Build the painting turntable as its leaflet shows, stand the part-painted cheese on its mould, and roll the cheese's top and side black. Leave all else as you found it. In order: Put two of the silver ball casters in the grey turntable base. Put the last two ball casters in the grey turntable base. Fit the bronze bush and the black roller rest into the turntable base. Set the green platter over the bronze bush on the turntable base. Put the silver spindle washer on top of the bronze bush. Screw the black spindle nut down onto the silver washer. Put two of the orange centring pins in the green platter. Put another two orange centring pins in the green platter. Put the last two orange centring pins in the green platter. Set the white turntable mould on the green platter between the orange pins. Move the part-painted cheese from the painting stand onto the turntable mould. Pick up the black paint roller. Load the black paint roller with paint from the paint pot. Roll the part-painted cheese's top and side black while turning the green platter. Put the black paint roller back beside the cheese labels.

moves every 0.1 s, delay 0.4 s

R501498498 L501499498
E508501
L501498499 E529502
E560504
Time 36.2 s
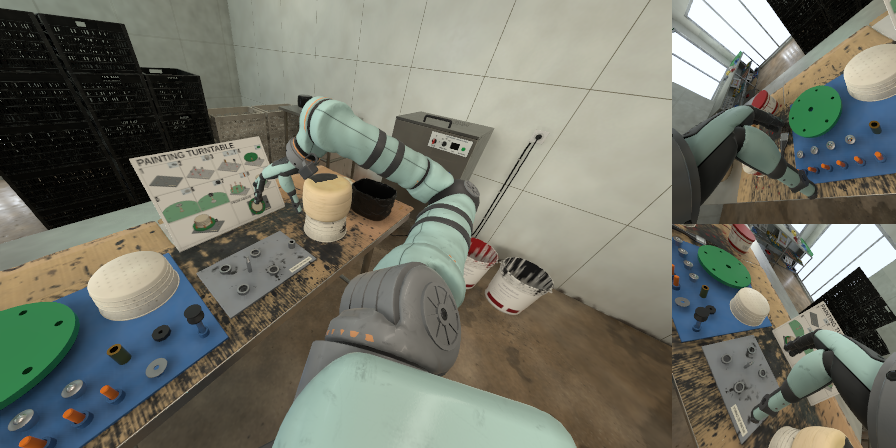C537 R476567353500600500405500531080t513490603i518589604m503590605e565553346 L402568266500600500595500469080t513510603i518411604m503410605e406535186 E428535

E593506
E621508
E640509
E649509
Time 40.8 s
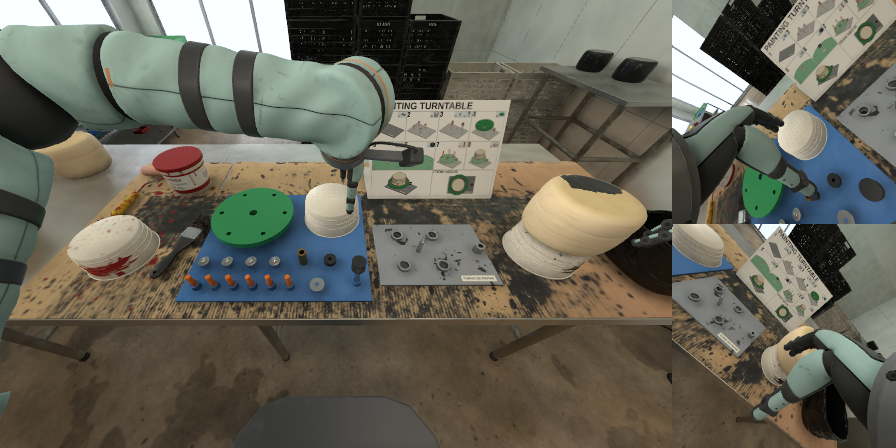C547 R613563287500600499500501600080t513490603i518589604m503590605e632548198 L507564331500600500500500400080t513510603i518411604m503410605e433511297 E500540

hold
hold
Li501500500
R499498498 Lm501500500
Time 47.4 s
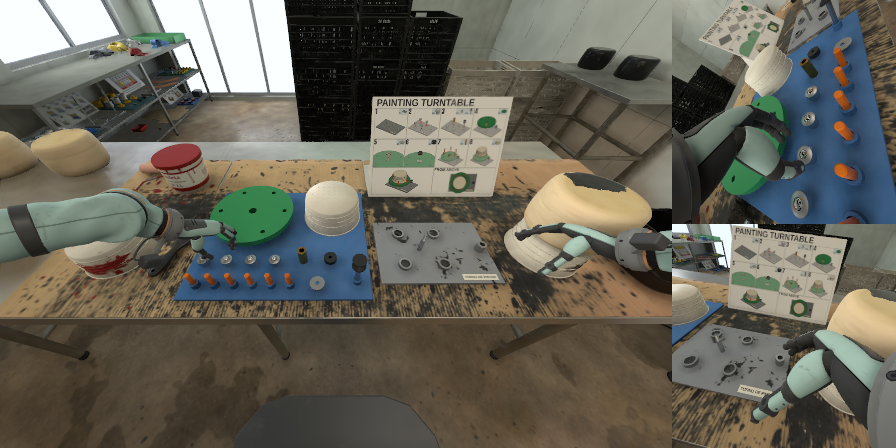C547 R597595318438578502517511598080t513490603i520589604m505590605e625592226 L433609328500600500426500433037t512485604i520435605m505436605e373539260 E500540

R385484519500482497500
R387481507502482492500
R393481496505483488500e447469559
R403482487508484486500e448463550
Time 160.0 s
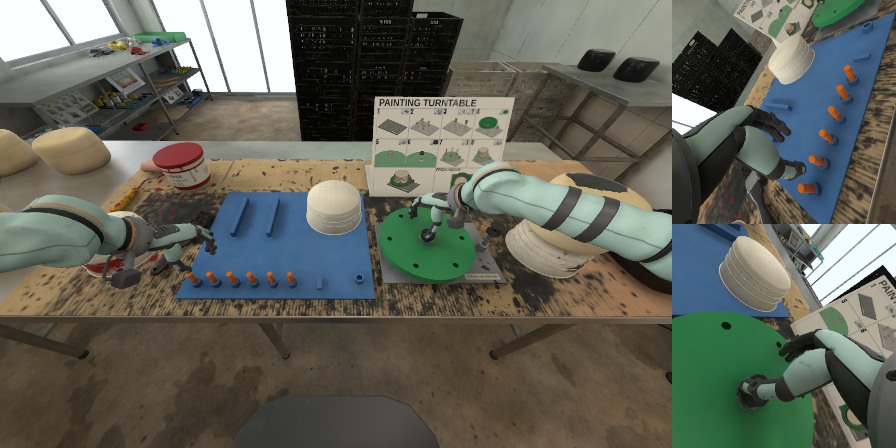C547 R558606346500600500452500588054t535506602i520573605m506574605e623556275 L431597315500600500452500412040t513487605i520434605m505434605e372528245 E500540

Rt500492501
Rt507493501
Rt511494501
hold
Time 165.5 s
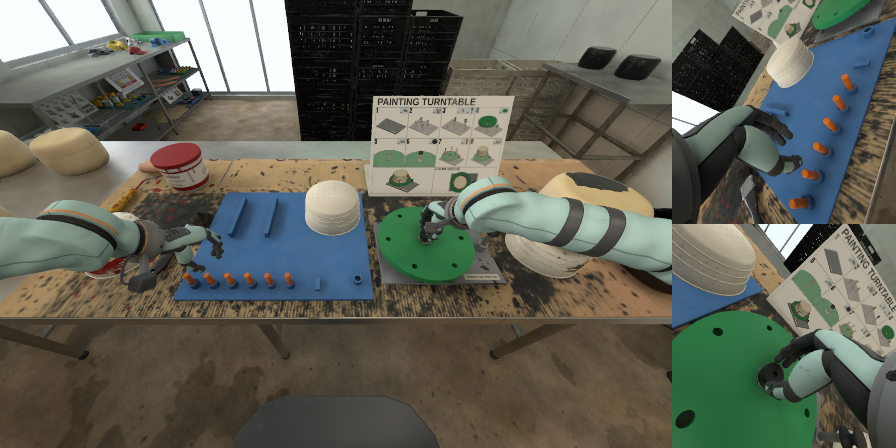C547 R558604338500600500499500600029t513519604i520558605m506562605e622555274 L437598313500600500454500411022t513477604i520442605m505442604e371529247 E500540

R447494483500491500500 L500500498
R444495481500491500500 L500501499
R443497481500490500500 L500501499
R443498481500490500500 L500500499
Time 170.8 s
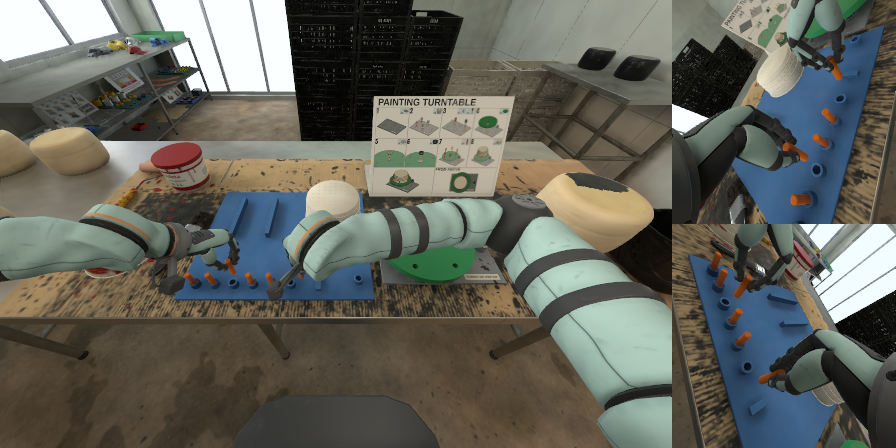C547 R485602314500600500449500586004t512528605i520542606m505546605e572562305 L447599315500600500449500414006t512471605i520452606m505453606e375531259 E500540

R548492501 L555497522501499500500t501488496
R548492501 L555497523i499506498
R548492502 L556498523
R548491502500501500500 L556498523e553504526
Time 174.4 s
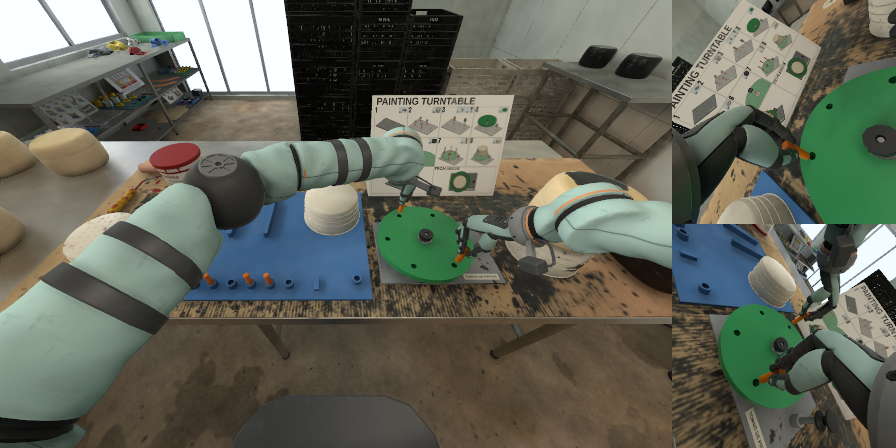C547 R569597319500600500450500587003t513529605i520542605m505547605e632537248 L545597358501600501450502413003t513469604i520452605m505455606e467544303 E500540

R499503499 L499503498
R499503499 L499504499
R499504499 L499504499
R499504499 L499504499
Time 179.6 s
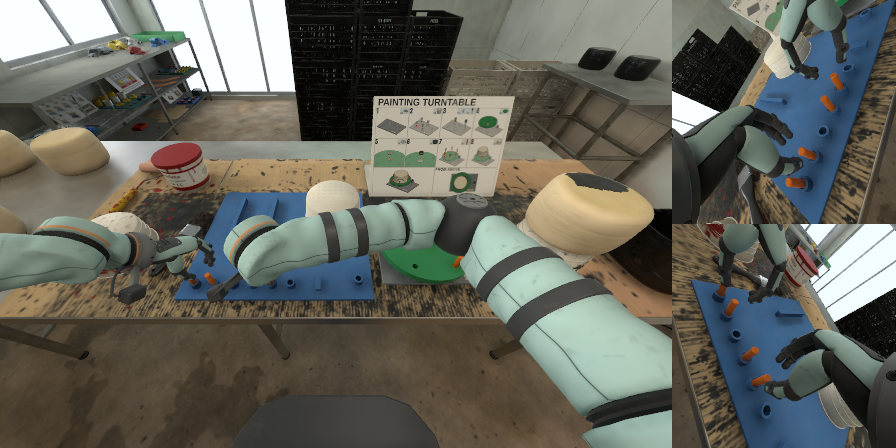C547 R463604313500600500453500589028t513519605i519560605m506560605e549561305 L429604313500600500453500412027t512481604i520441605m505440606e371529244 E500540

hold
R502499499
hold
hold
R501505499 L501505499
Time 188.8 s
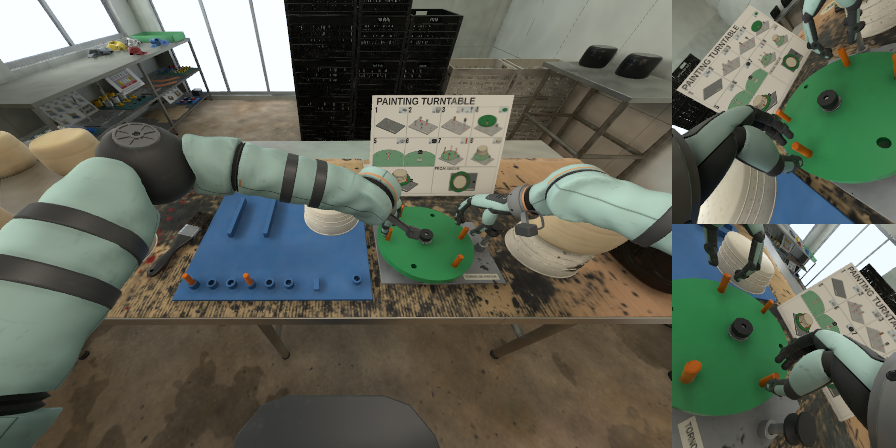C547 R579599338496600502453496588026t512521605i520559605m505559605e631548255 L531599338507600503453506412026t513480605i521441606m506441605e446537306 E500540

R438497486500500500500 L444498487499500501500
R437498486500500499500 L443499487499500502500
R438498486 L443499486
R438498486499500500500 L443499486499500502500
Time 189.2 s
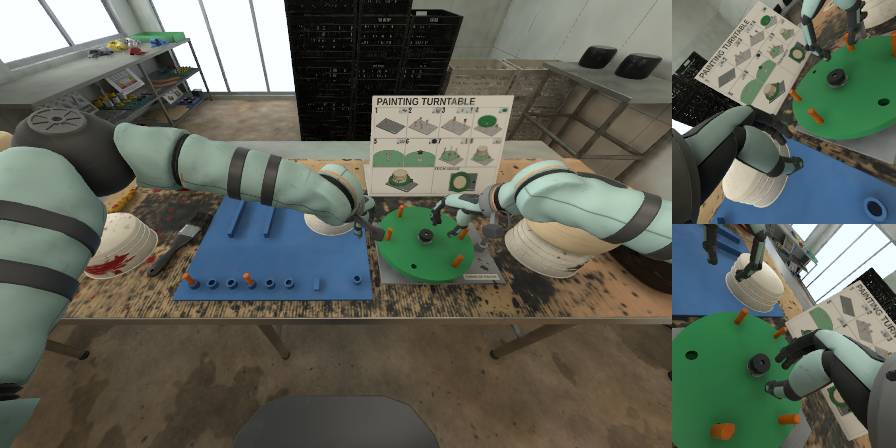C547 R557597334497600502453497588027t512519605i520560605m505559605e627552265 L511597333507600503453506412028t513481605i520440606m506440605e426532303 E500540

R437498486 L443500486498500502500
R437498486500500500500 L443499487
R438498486500500499500 L444499487499500502500
R439498486 L444499486
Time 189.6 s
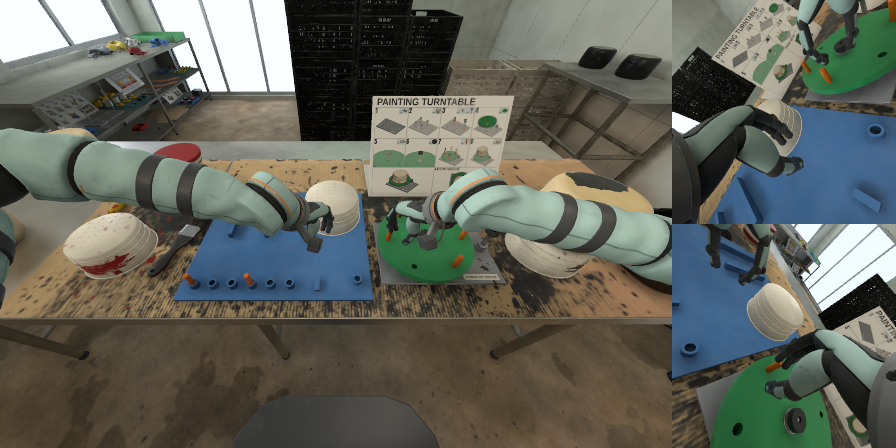C547 R534597329498600502453497588027t512519605i520560605m505559605e618557279 L490596329505600503453505412028t513481605i520440606m506440605e409530296 E500540

R439498486e439503524 L444500486
R439498486500500500500 L444500487499500502500
R439500486 L445501487
R440502487 L447502487
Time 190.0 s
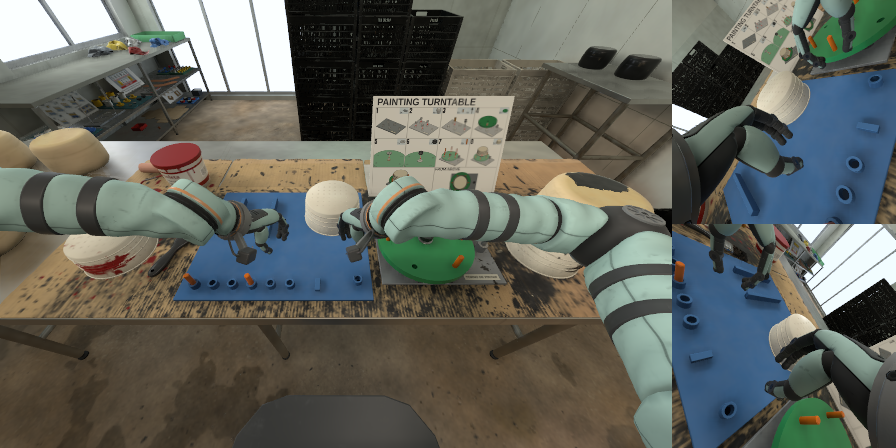C547 R507597324499600501453499588027t512519605i520560605m505559605e596560296 L466596323503600502453503412028t513481605i520440606m506440605e389529280 E500540

R442502487 L449503487499499501500
R445503487500500500500 L453504489499499502500
R453505489 L462505491499500502500
R464507492 L471507492
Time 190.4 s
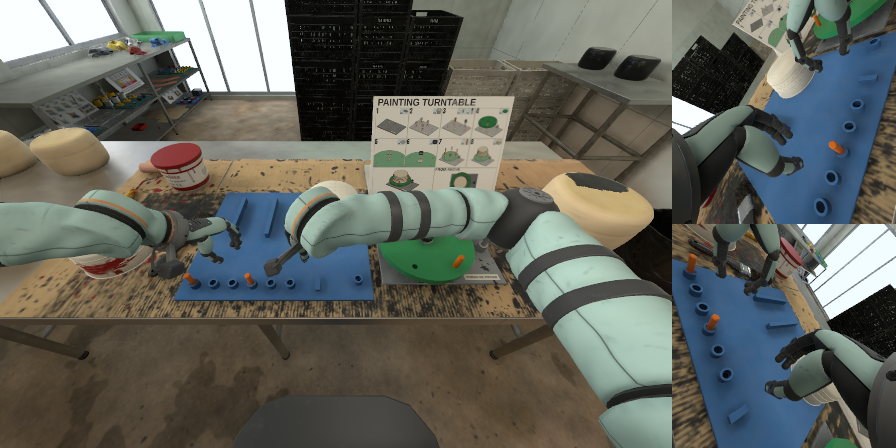C547 R479597318500600501454499589027t512519605i520560605m505559605e568559305 L441597318502600502453502412028t513481605i520440606m506440605e375528257 E500540

R479510496 L483510495
R492513498 L493512497
R499508500 L498507499
L501501499
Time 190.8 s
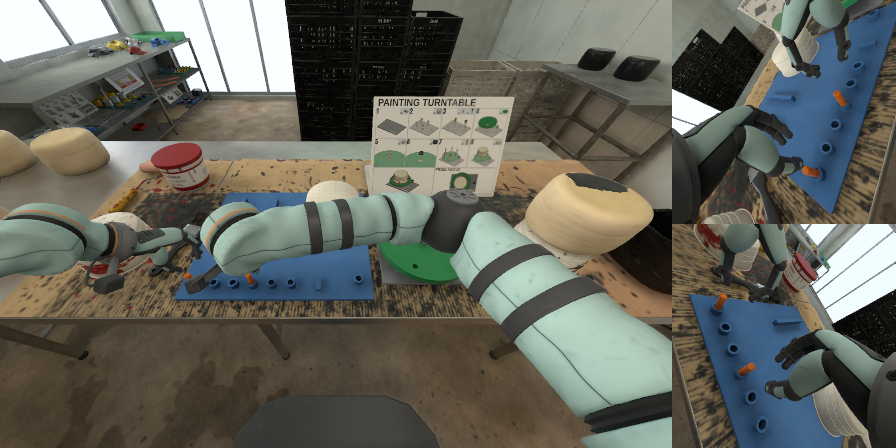C547 R457600314501600500454500589027t512519605i520560605m505559605e544559304 L422600314501600501453501412028t513481605i520440606m506440605e371528239 E500540

R501499499
hold
hold
hold
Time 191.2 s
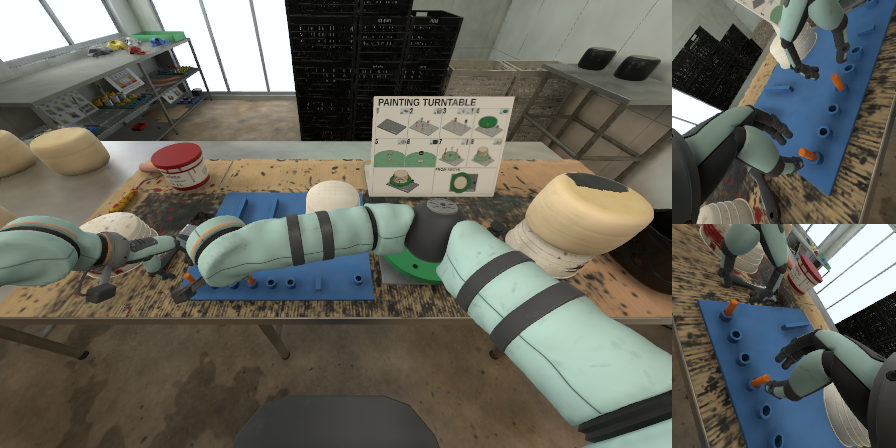C547 R452604313500600501454500589027t512519605i520560605m505559605e538561302 L418604313500600500453500412028t513481605i520440606m506440605e371528237 E500540

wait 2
R503498499 L502498499
R504499499 L504498499
R503499499
R502498499499500500500
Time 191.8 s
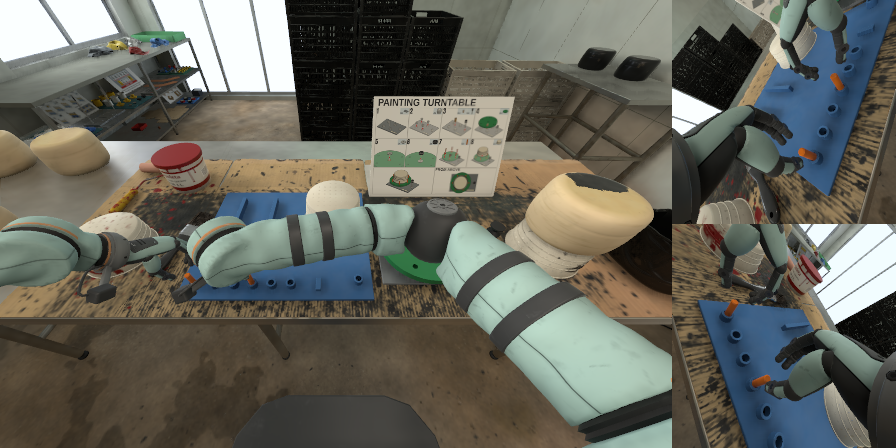C547 R452604313500600501453499589027t512519605i520560605m505559605e538562302 L418604313500600500453500412028t513481605i520440606m506440605e371528237 E500540

R501498499
hold
R501500499 L501500499
R500510499 L501509499
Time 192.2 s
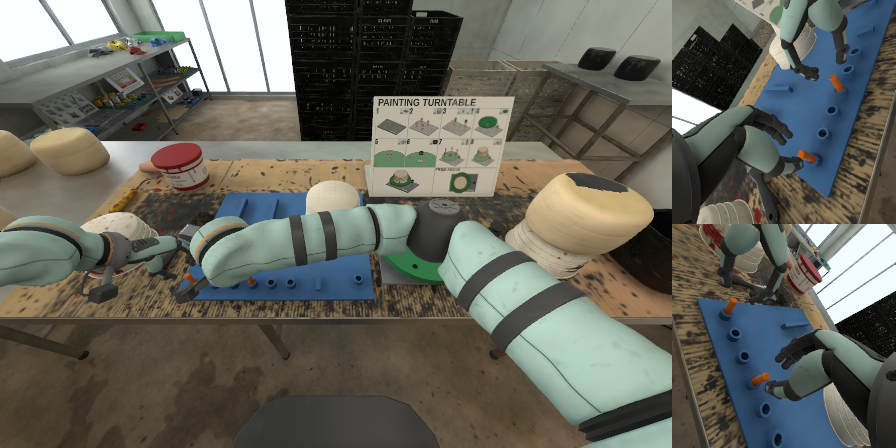C547 R453604313500600501453499589027t512519605i520560605m505559605e539562302 L419604313500600500453500412028t513481605i520440606m506440605e371528238 E500540

R500519499 L500519499
R500519499 L500519500
R501514499 L501514499
R501507499 L501507498
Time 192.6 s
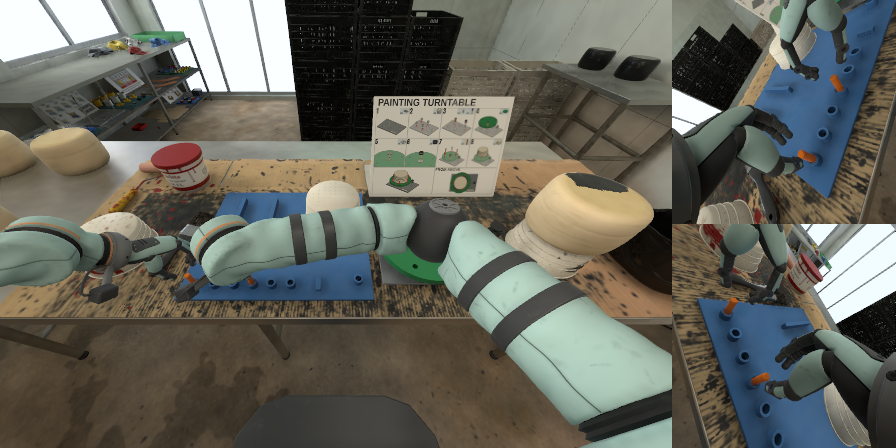C547 R453604313500600500453500589027t512519605i520560605m505559605e539562302 L419604313500600500453500412028t513481605i520440606m506440605e371528238 E500540

hold
hold
hold
R501498499500499500500t500504500i500497500m500497500 L501498500500501500500t500496500i500504500m500503500
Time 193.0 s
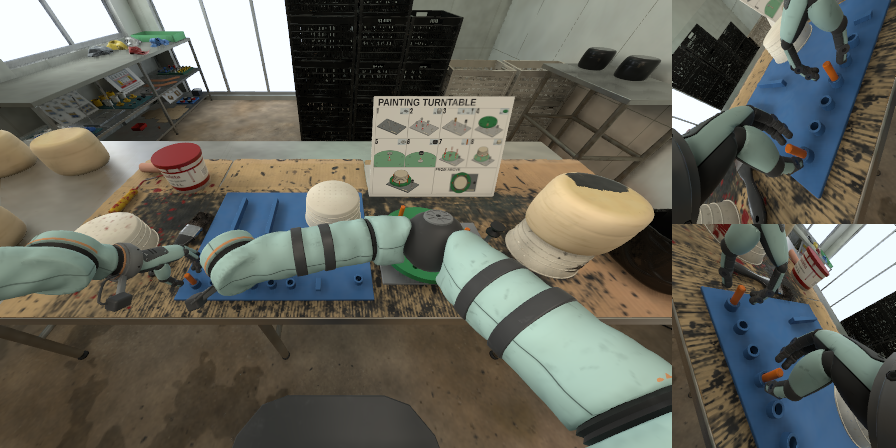C547 R453613313500600500453500589027t512519605i520560605m505559605e538567301 L419613313500600500453500412028t513481605i520440606m506440605e371530242 E500540

R501498499500498500500t500506500i500495500m500495500 Lt500494500i500506500m500505500
Rt500506500i500495500m500495500 L501499499500501500500i500506500
R501498499501499500500t500505500i500495500m500495500 L501499498500502501500t500495500i500506500m500505500
R501498499501498500500t500505500i500495500m500495500 L501498499500502501500t500495500i500506500m500505500
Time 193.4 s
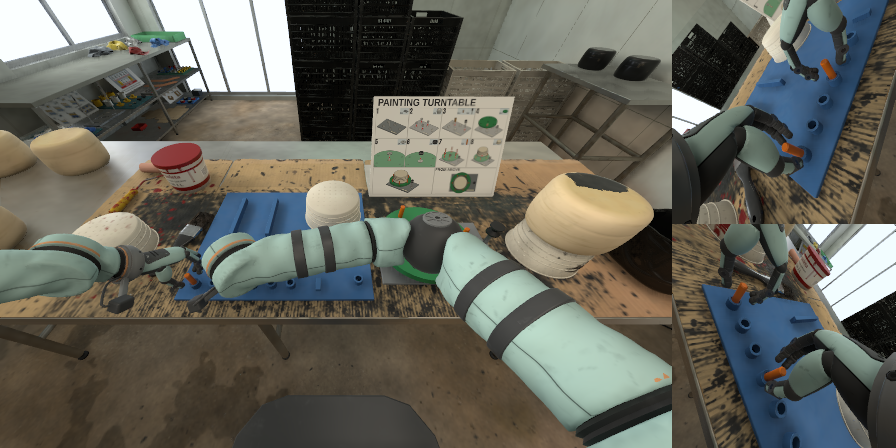C547 R452613313500600500453500589027t512519605i520560605m505559605e538567301 L419613313500600500453500412028t513481605i520440606m506440605e371530242 E500540

Rt500505500i500495500m500495500 L501498499500502500500t500495500i500506500m500505500
R502499499500499501500t500505500i500495500m500495500 Lt500495500i500506500m500505500
R502497499500498501500t500505500i500495500m500495500 L501497499500501500500t500495500i500507500m500505500
R501489499t500502500i500494500 L502489499t500500499i500502499m500505500
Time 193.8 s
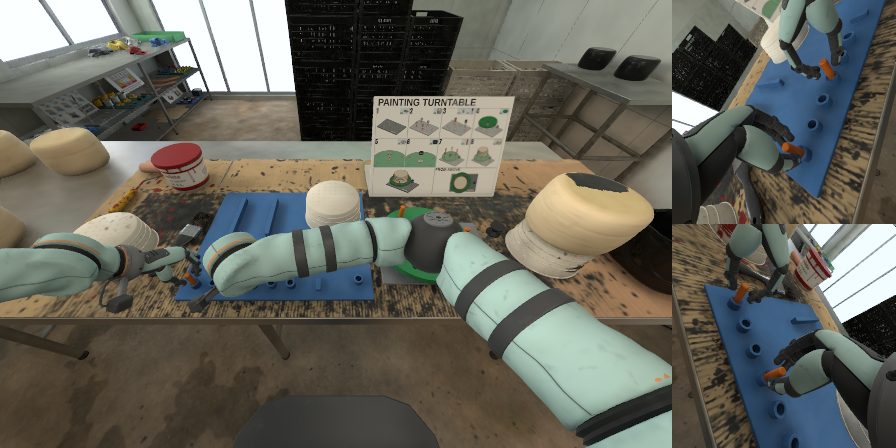C547 R452613313500600500451500587015t513526605i520554605m505554605e539567301 L419613313500600500451500413015t513475605i520447606m506446605e371530242 E500540

R502481500t500500499i500494500m500500499 L503479499m500505500
R511476503t500506498i499498499m500497498 L510472499t501493498i499505498m499501499
R523476507t501512496i499498498m500496498 L521469500t501487497i499507498m499502498
R539482514t502515495i498497498m499494498 L539473501t501486497
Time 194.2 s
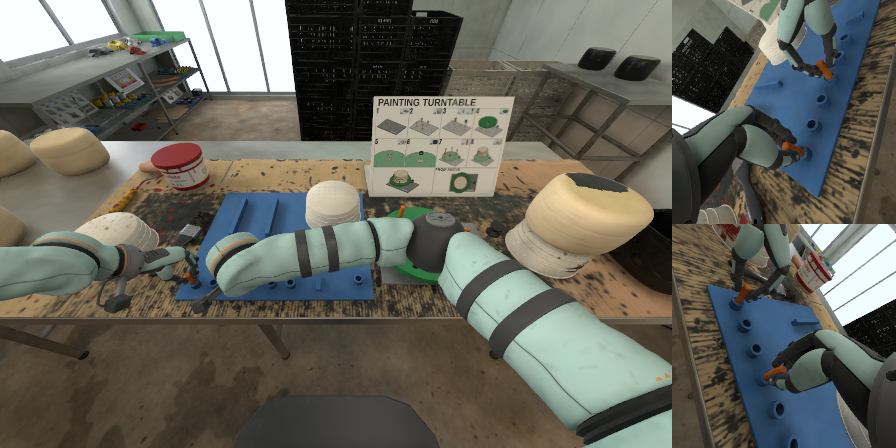C547 R453613313500600500449499586007t513530605i520549606m505549606e540567301 L419613313500600500449500414006t513471605i521452607m506451605e371530242 E500540

R552489519t502515495i499495497m499493497 L555480502i498507498m500503498e507498535
R558493522499501499500t501513496 L563488503i497508498m500505498e512497549
R560494523 L565493502t502489496i497509497m500506497e519498557
R560492523i498494498 L565495501t502487495e527499561
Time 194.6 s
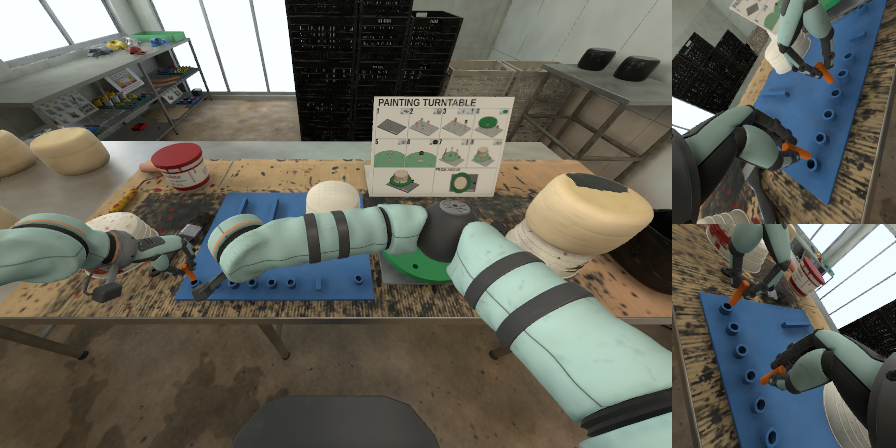C547 R458604315499600501449499586005t512530605i520547606m506548605e545563304 L423602313500600500449500414004t512471605i521454606m505453605e371528240 E500540

R560492522 L565495501e535500562
R559492522 L565495501t503487495e544499560
R559492522 L565496501e553500556
R559491522 L566496501e557498549
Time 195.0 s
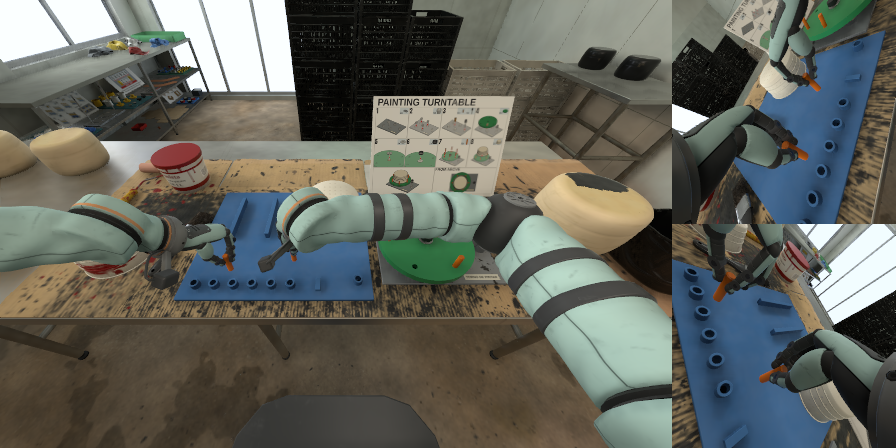C547 R481600324500600500449500586003t513532604i521547605m505548605e568561305 L448597314499600500449499414003t512469605i521454606m505452605e376527259 E500540

R560491522 L566496501
R560492522 L565497501
R558491522 L564495502501499499500
R558493522 L564495502
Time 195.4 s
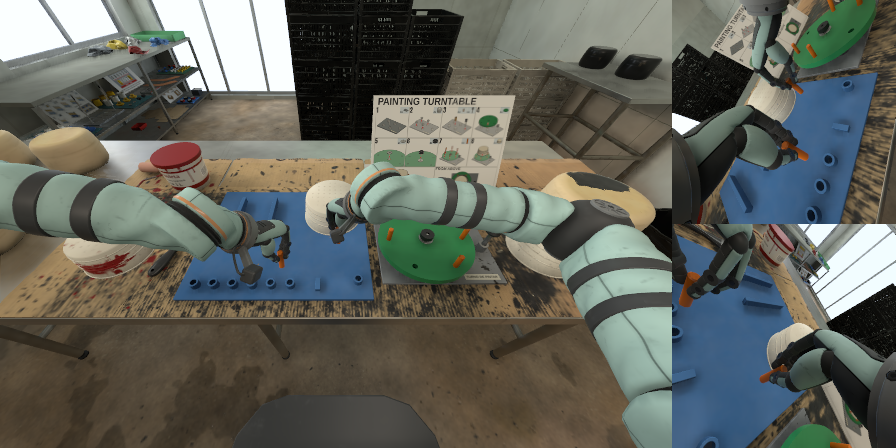C547 R510597336500600500449500586003t513532605i520547605m505548605e596559296 L480595315499600500449499414002t512469604i521455606m505453605e402526291 E500540

R558495522 L563496502
R557496522501501500500 L562496502
R554498521 L560496502
R545499517 L551497502
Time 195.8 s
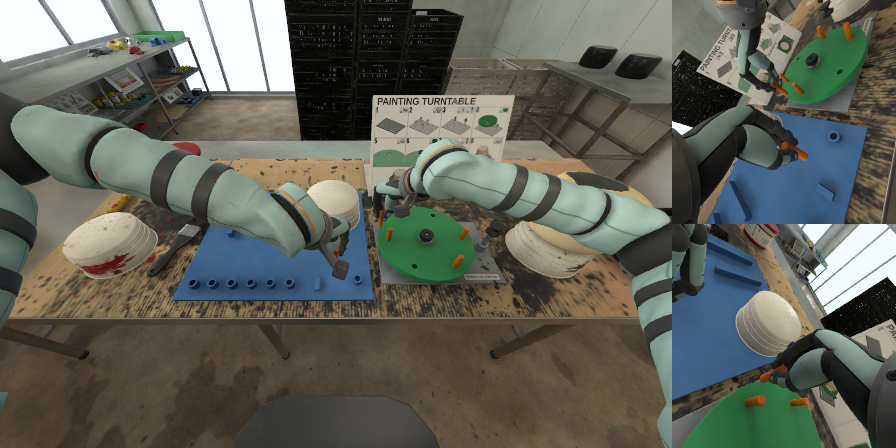C547 R532594344500600500449500586003t513532605i520547605m505548605e609557288 L505594316499600500449499414002t512469604i521455606m505453605e423525300 E500540

R535501513 L540500501
R522504509 L526504501
R512507505 L514507501
R505504502 L505505501
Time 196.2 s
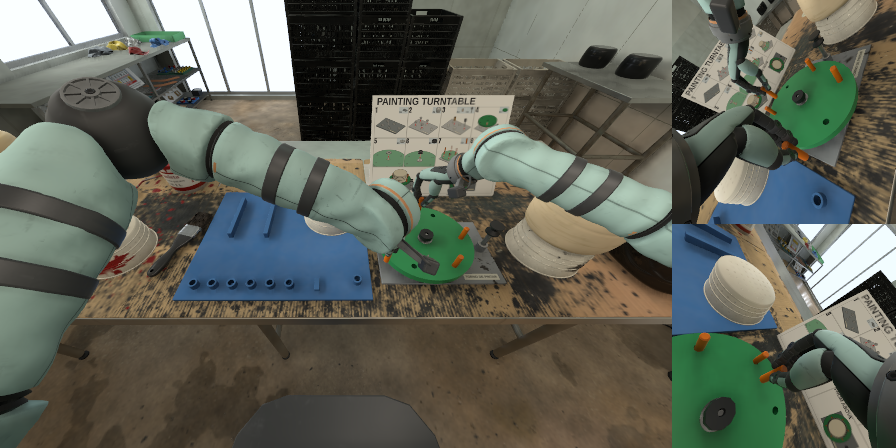C547 R557593354499600500450499587003t513532605i520547605m505548605e618555279 L533593317499600500450499414002t512469604i521455606m505453605e450526303 E500540

R500500500t499508498i499496499m500494498
hold
Rt499508497
Rt500509497
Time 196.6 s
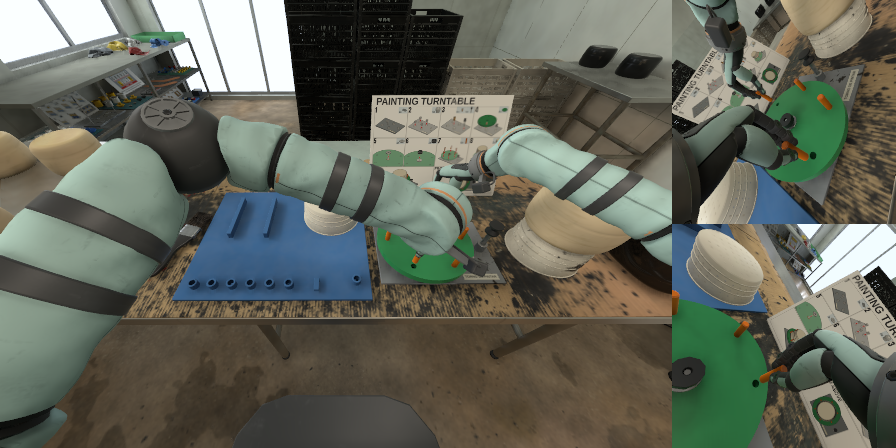C547 R569596359499600500450500587003t513532605i520547605m505548605e619556276 L546595318499600500450500414002t512469604i521455606m505453605e462530302 E500540

Lt504487496
hold
hold
hold
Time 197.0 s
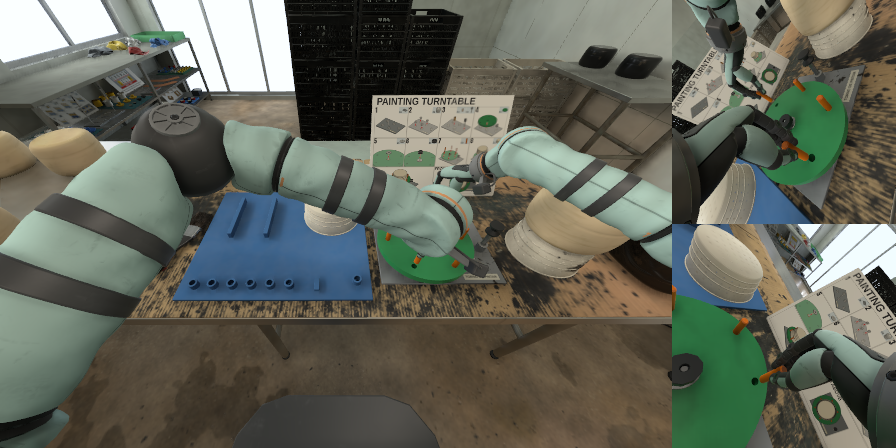C547 R570596359500600500450500587004t512531605i520547605m505548606e619557276 L547596318500600500450500414002t512469604i521455606m505453605e463530302 E500540

Rt500510496m500494497
R497498498 L497498499
hold
Rt500511496i499495498
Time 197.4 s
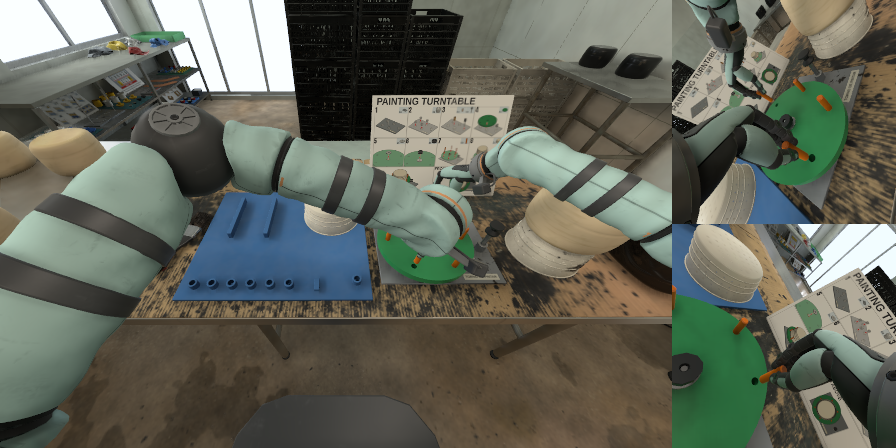C547 R570596359500600500450500587004t512531605i520547605m505548606e619557276 L546596318500600500450500414003t512469605i521454606m505453605e463530302 E500540

R498498499 L498499498
hold
L499498499
R499499498m500493497 L499499499500500499500
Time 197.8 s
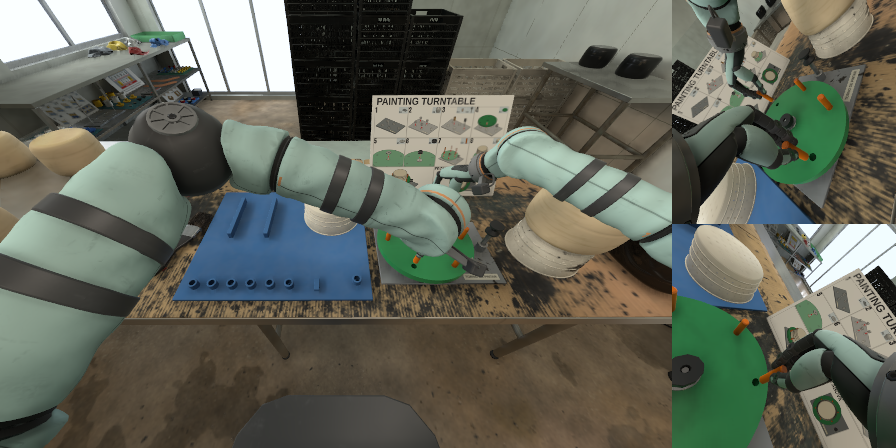C547 R569596359500600500450500587003t513531604i520547605m505548606e619557276 L546596318500600500450500414003t512469605i521454606m505453605e462530302 E500540

R499501498501500501500 L499501499500500498500e498502501
R500503499 L499503499501500497500e498503501
R500503499501500501500 L499503499501500496500i497510496
R500502498502500502500 L499503499501500496500
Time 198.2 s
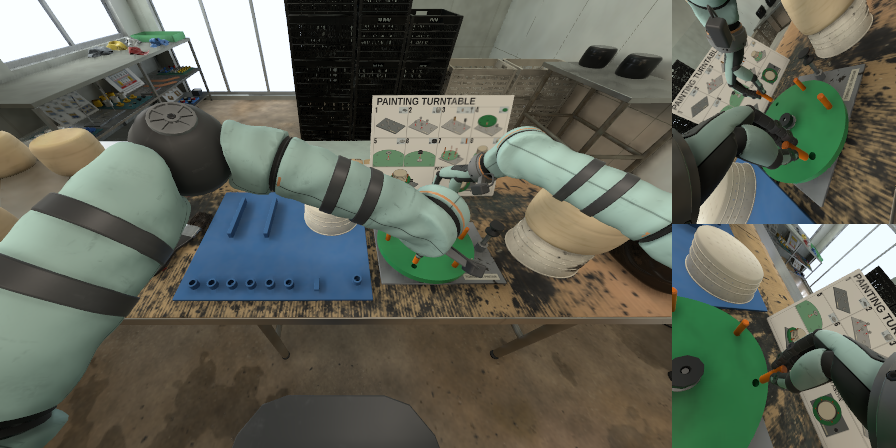C547 R569596359500600500450500587003t512532604i520547605m505548606e619557277 L546596318500600500450500414003t512469605i521454606m505453605e462530302 E500540

R499503498 L498504499501500497500
R499503499501500501500 L498503500501500497500
R499504499 L499503500
R499504499 L499504499
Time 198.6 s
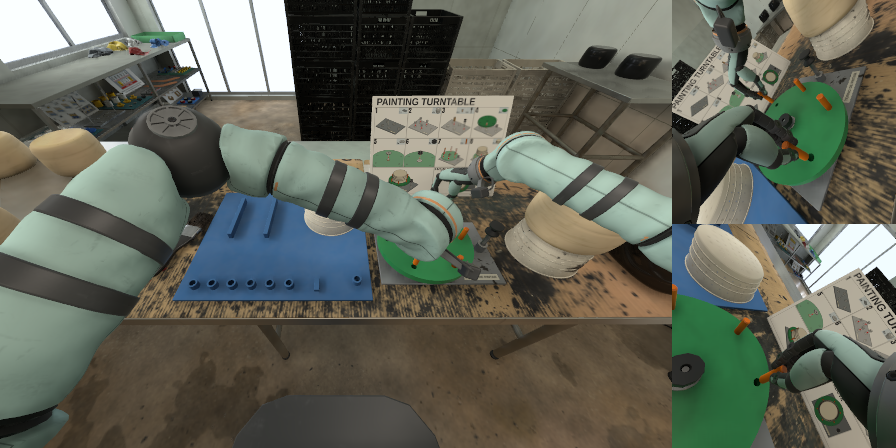C547 R569598359498600502450497587003t512531604i520547605m505548606e620558275 L546598318505600501450504414003t512469605i521455606m505453605e460532303 E500540

R499504499 L499504498
R499504499 L499504499
R499504499 L499504499
R499503499 L499504499
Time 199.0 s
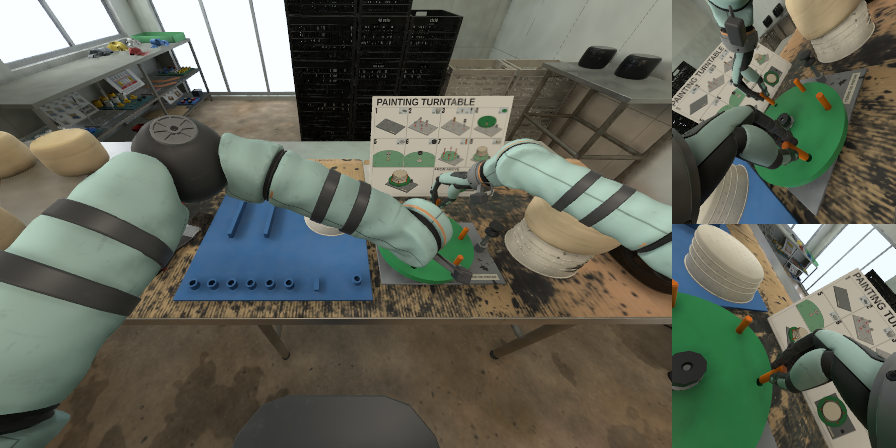C547 R569601359496600503450495587003t512531604i520547605m505548606e620560275 L546600318508600502450506414003t512469605i521455606m505453605e460534304 E500540

R499503498 L499504499
R499502498 L499503498
R499500499m500493496 L499501498
R499499499t500512496
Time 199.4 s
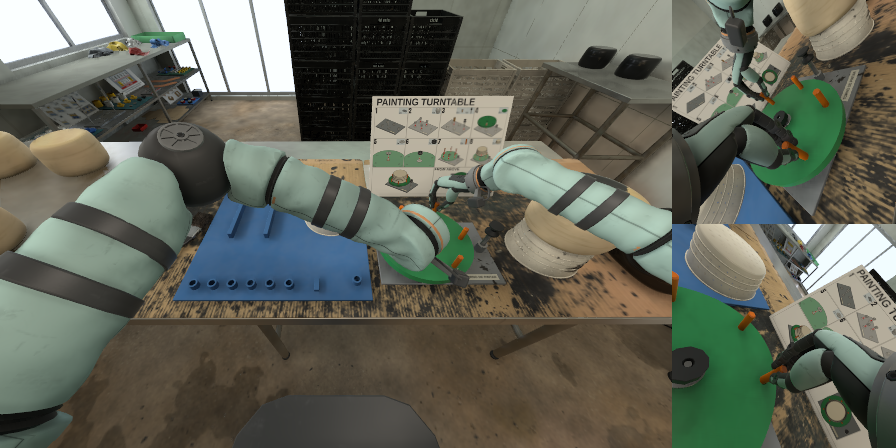C547 R569603359496600503450495587003t512531604i520547605m505548606e620561275 L546603318508600502450506414003t512469605i521455606m505453605e460536304 E500540

hold
hold
R499498499500501500500t500509497i499496498m499494497 L499498499500499500500t503490497i498507497m500504498
Rt500503499i500499499m500498499 L499498499500498500500t501497499i499502499m500501499
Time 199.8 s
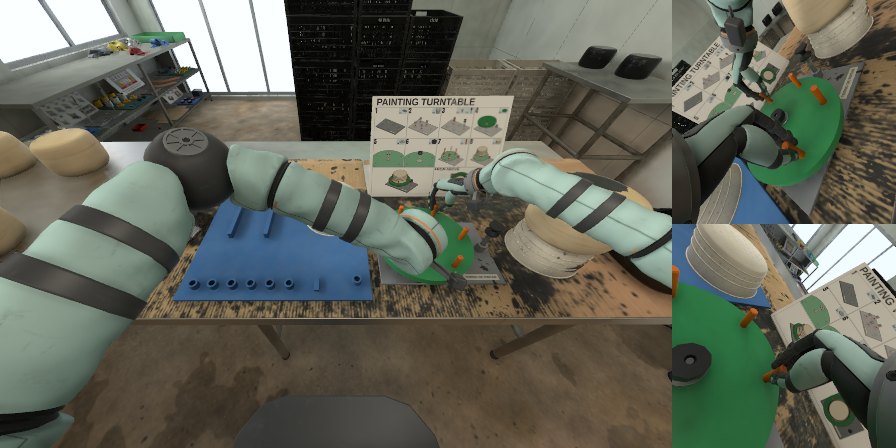C547 R569604359496600503450495587003t512531604i520547605m505548605e620561275 L546604318508600502450506414003t512469605i521455606m505453605e460537304 E500540

R499498499500502500500t500499500i500501500m500501500 Lt500501500i500499500m500499500
Rt500499500i500501500 L499499499500499500500t500501500i500499500m500499500
R499498498500501500500t500498500i500502500m500502500 L499499499500498500500t500502500i500498500m500498500
R499497498500502500500t500498500i500503500m500502500 L499497499500498500500t500502500m500497500
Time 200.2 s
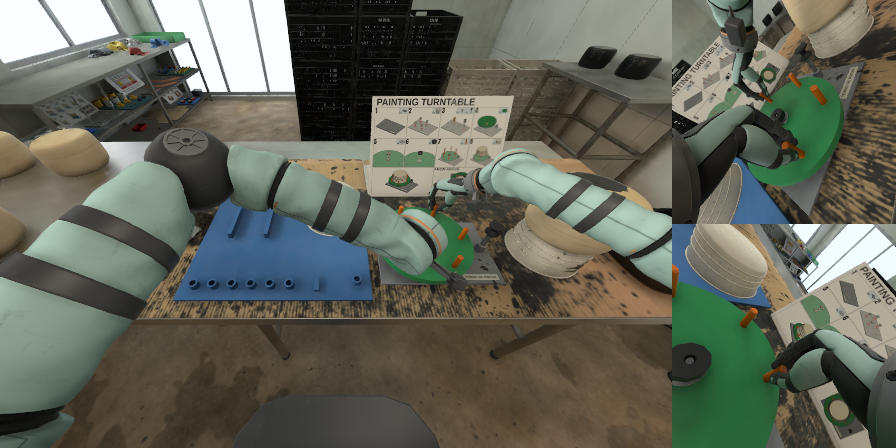C547 R569605359496600503451495587003t512531604i520547605m505548605e620561275 L546604318508600502451506413003t512469605i521454606m505453605e460537304 E500540

R499492499t500494500i500506500m500506500 L499492499t500505500i500493499m500494500
R498486500t500489500i500511501m500511500 L498487499t501510500i499487499m500488500
R492483501500501500500t500485500i500515500m500515500 L493485503500499500500t501514499i499486499m500485500
R484483502500504502500t500482500i500518500m500517500 L487485508500498499500t501517500i499482500m500482501
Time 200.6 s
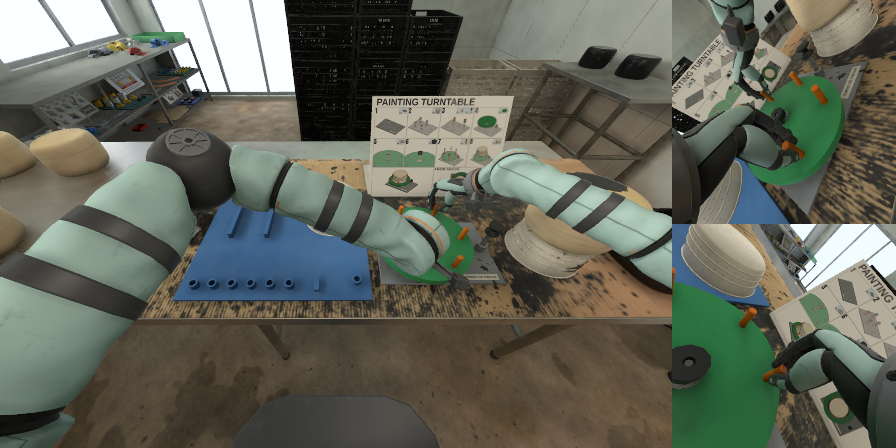C547 R569605359496600503452496588007t512529605i520548605m505550605e620561274 L546605318508600502453506412006t512471605i521452606m505451605e461537304 E500540

R473484505499509505500t500481500i500518500m500518500 L478486514499495498500t500518500i500482500m500482500
R464486508497513506500t500482500i500517500m500516500 L469488520498493497500t500519500i500481500m500482500
R461491509497513506500 L460490528498491496500t500513500m500489500
R463494508498512506500 L454493533498490495500e459497501
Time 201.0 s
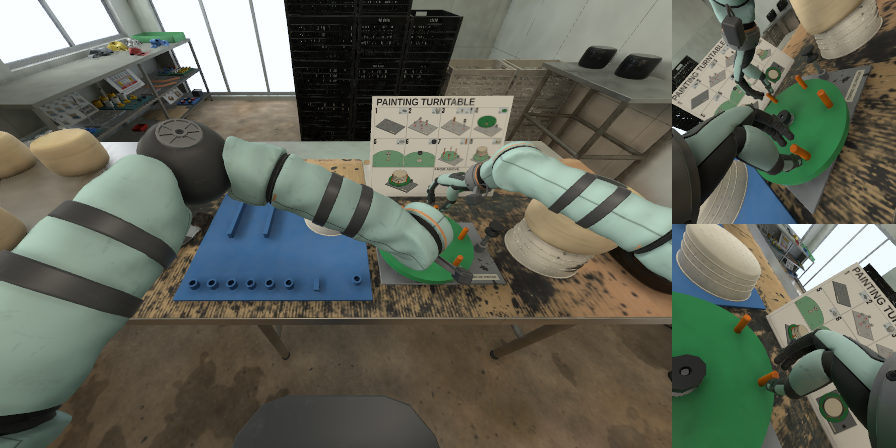C547 R568600359496600503454495589027t512520605i520559606m505560606e620559276 L545600319508600502454505412026t513480605i521442605m505440605e459534304 E500540

R465496507498512506500 L451495535498489495500e458499499
R466496506499512507500 L450495535498488496500e458503497
R466496507499511506500 L450496535498488496500
R467496507498511506500 L450497535498488495500
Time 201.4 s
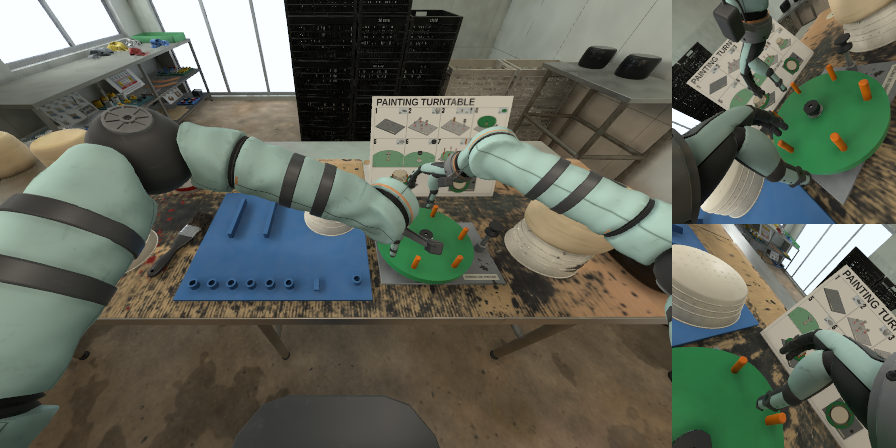C547 R552595363487599501472496596070t512498605i521580606m506581606e611559285 L530595330513599501465505406070t513502605i520419605m505419606e442531305 E500540

R469499506498511506500 L449498536498488495500
R472499505499510505500 L450497536499489496500
R476500504499509504500 L452497534499489496500
R480501503499507504500 L455498532498489496500
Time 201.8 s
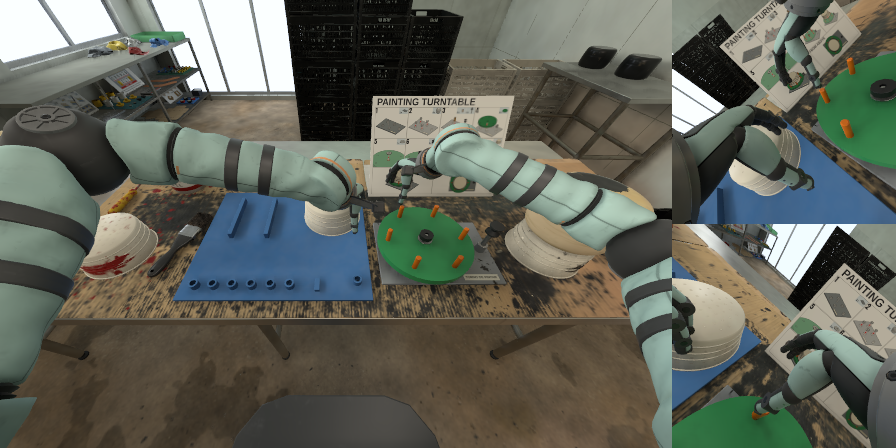C547 R539594367479598501488496599072t512497605i520581605m506581606e604560291 L512594344520598500480504402072t513503605i520418605m505419606e428532303 E500540

R486503502499505503500 L461501527499490496500
R491506501500503502500 L470504521499492497500e492505497
R494507500 L482508513
R497507500 L492512505
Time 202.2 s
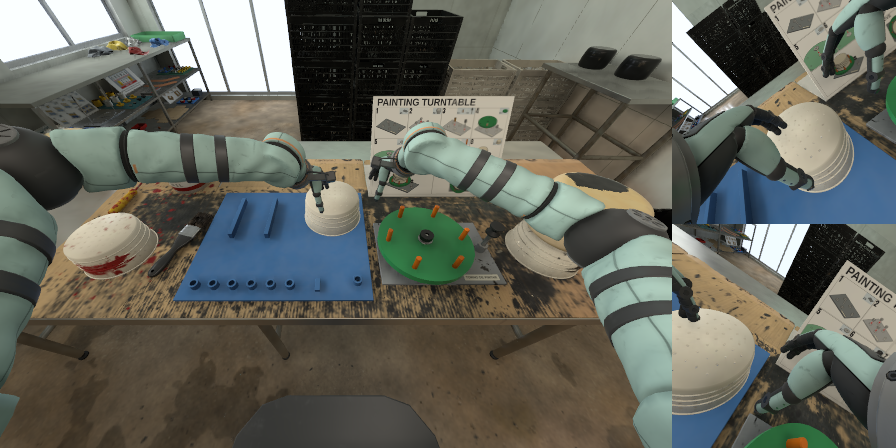C547 R527594370472596502504499600072t512497605i521581605m506581606e595561296 L490594360527596501497502400072t513503605i520418605m505419606e414535300 E500540

R499504499 L498508500
hold
hold
R500498499
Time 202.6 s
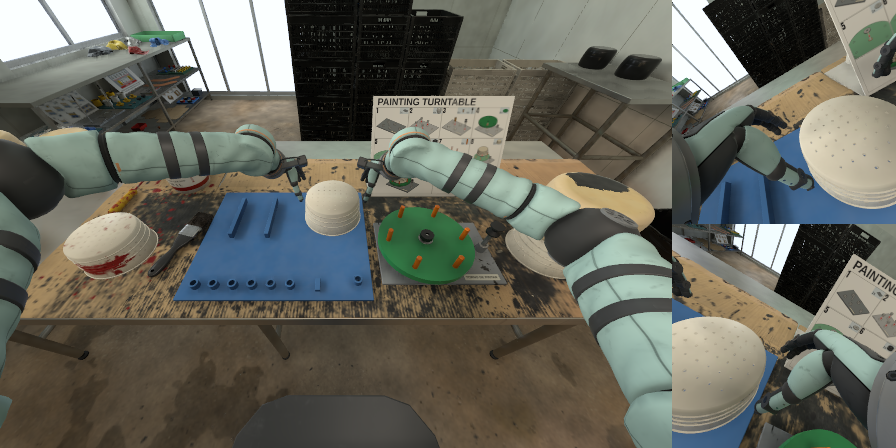C547 R522597371469595503509500600072t512497605i521581605m506581606e591563298 L477596370531595502509500400072t513503605i520418605m505419606e410537298 E500540

hold
hold
hold
hold
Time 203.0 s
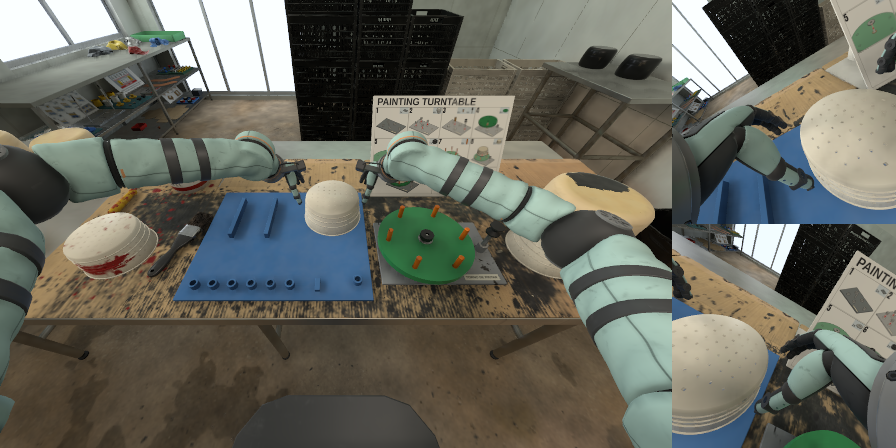C547 R521598371469595503509500600072t512497605i521581605m506581606e591564298 L476598371531595502509500400072t513503605i520418605m505419606e410539298 E500540

hold
R501498498 L501498499
hold
R501499499
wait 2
R499507499 L501508499
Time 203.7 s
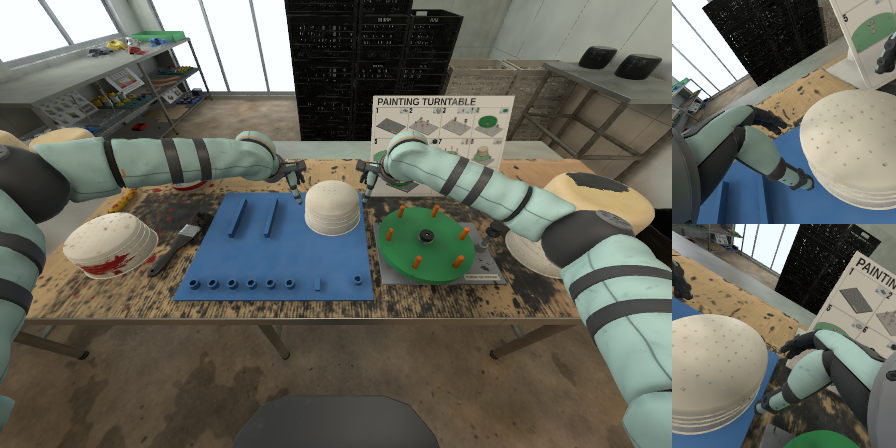C547 R522598371469595503509500600072t512497605i521581605m506581606e591563298 L477598371530595502509500400072t513503605i520418605m505419606e410539298 E500540

R499517500 L502518499
R499521500 L502521500
R498520500 L504519500
R493515499 L508515498
